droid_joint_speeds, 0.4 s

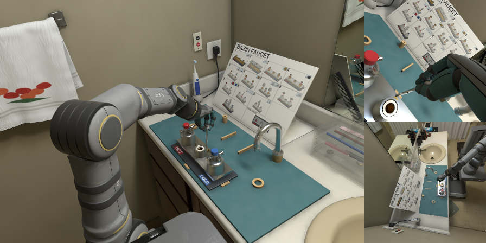R joints 47 -1 -3 117 -40 27 57, 313 -375 137, 6 -13 -99, 22 -97 14, 0, tips 14 33 103, 19 42 105, 5 47 104. Torso joints 451. Base. Camera -302 -14 630, 77 -35 -54, -47 -87 -11

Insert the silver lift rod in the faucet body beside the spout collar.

[-0.17, 0.28, 0.09, -0.32, -0.28, 0.76, 0.77, 1.00, 0.000, 0.000, 0.000, -0.001, -0.004, 0.001, 0.000, -0.003, 0.000, 0.000, 0.000, 0.000, 0.000]
